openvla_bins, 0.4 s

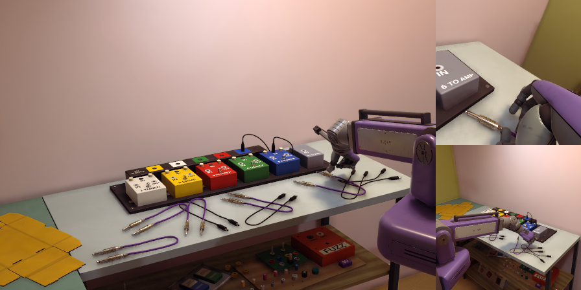R 402 86 1984, -24 80 55, 72 -23 66, 10, tips 17 27 104, 17 68 105, 6 36 87, -9 31 78, -18 32 70. Base. Camera 797, -2 -94 -34

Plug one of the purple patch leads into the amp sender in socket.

120 141 142 125 132 126 27 128 128 128 128 128 128 128 128 128 128 128 128 128 128 128 128 128 128
